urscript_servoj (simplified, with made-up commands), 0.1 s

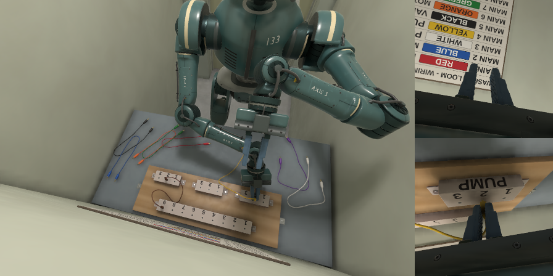R joints 51 -2 -83 76 12 -70 69, 514 123 60, 64 17 -75, -25 97 0, 7. L joints 96 24 -69 114 47 -104 76, 510 57 451, 82 0 -57, 0 100 1, 22. Torso joints 455. Base. Camera 676 18 906, -41 -16 -90, -24 97 -6
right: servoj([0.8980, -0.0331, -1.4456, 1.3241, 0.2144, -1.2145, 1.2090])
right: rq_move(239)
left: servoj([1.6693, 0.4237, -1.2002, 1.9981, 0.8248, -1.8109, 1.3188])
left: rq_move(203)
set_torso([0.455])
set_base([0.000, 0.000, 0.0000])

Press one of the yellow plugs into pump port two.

right: servoj([0.8846, -0.0415, -1.4502, 1.2774, 0.2341, -1.1924, 1.1903])
right: rq_move(255)
left: servoj([1.6683, 0.4247, -1.2002, 1.9928, 0.8248, -1.8066, 1.3148])
